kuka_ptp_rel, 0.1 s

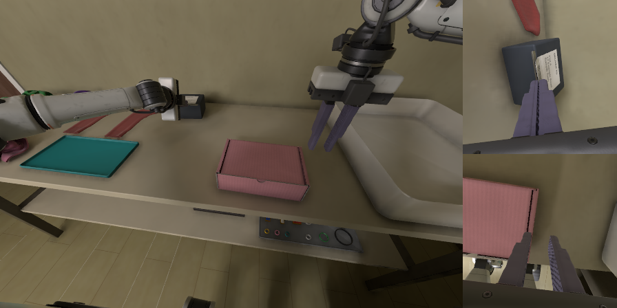R joints 116 32 -99 88 -68 97 -124, 480 -157 143, 0 0 -100, -2 -100 0, 27. L joints 94 47 -100 87 -143 49 -18, 739 299 94, 87 9 -49, 49 6 87, 1. Torso joints 196. Base. Head 9 43. Camera 151 12 390, 72 11 -68, 15 -99 0

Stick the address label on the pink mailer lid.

L: PTP_REL {A1 0.05, A2 0.02, A3 0.01, A4 0.03, A5 0.05, A6 0.03, A7 -0.05}
L: GRIP(0.0)
